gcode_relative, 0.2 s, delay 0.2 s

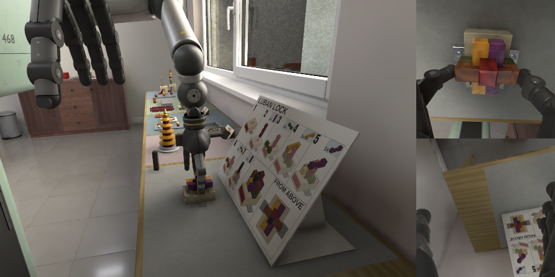R 352 -301 369, 1 1 -100, 0 100 1, 126, tips 0 -75 145, 23 74 147, 0 74 147, -23 74 147. L 487 32 63, 2 0 -100, 12 -99 1, 67, tips 0 45 145, 23 -89 140, 0 -40 146, -23 -80 145. Base. Camera 471 -603 396, 7 94 -33, 100 -8 -3

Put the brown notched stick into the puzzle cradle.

T2 G91 G1 X0.0 Y0.0 Z0.0 A0.0 B0.0 C0.0 S78.8
T2 M100 (thumb) 0.0 6.9 -0.4
T2 M100 (index) 0.0 -1.8 -1.0
T2 M100 (middle) 0.0 -7.4 0.5
T2 M100 (ring) 0.0 -2.6 -1.0
